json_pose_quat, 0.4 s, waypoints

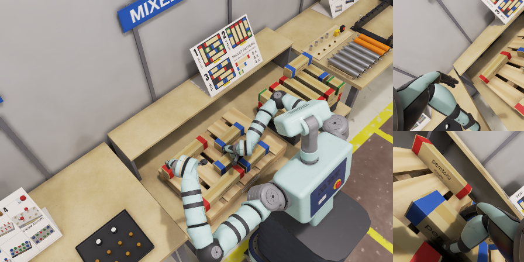R 461 50 151, 0 0 -100, 100 -1 0, 51, tips 13 7 105, 17 70 105, 3 71 105. L 396 400 495, 0 0 -100, -100 0 0, 81, tips 13 10 103, 18 -89 104, 3 -90 105. Base. Camera -234 722 1674, 50 -35 -80, -67 -74 -9
{"right": {"position": [0.461, 0.050, 0.151], "rotation": [0.003, -0.711, -0.704, 0.000], "gripper": 0.051, "thumb": [0.013, 0.007, 0.105], "index": [0.017, 0.070, 0.105], "middle": [0.003, 0.071, 0.105]}, "left": {"position": [0.396, 0.400, 0.495], "rotation": [0.000, -0.707, 0.707, 0.001], "gripper": 0.081, "thumb": [0.013, 0.010, 0.103], "index": [0.018, -0.089, 0.104], "middle": [0.003, -0.090, 0.105]}, "base": [0.000, 0.000, 0.000]}

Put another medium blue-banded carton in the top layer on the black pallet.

{"right": {"position": [0.462, 0.046, 0.210], "rotation": [0.001, -0.711, -0.704, 0.003], "gripper": 0.036, "thumb": [0.017, 0.051, 0.090], "index": [0.017, 0.040, 0.098], "middle": [0.004, 0.053, 0.101]}}
